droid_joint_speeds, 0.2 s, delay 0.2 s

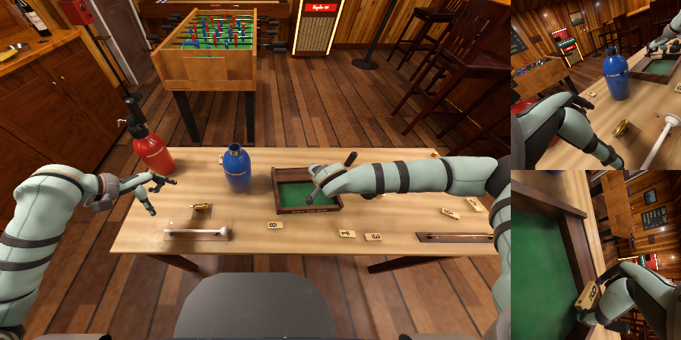R joints 72 63 -91 120 48 -86 94, 480 -228 59, 12 -40 -91, 96 30 -1, 30, tips 13 9 105, 13 67 105, 5 37 55. L joints 2 46 13 133 100 -96 51, 364 257 153, -12 -40 -91, -96 29 0, 61, tips 13 11 103, 13 -89 104, 5 -37 62. Torso joints 243. Base. Head 0 46. Camera 137 1 580, 60 0 -80, 0 -100 0

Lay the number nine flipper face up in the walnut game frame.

[0.06, -0.09, 0.04, -0.36, 0.18, -0.03, 0.06, 0.82, 0.000, 0.000, 0.000, 0.000, 0.000, 0.000, 0.000, 0.000, 0.000, 0.00, 0.01, 0.02, 0.02, 0.02, 0.00, 0.02, 0.25, 0.000, 0.000, 0.000, 0.000, 0.000, 0.000, 0.000, 0.000, 0.000, -0.005, 0.000, 0.000, 0.00, 0.00, 0.00]
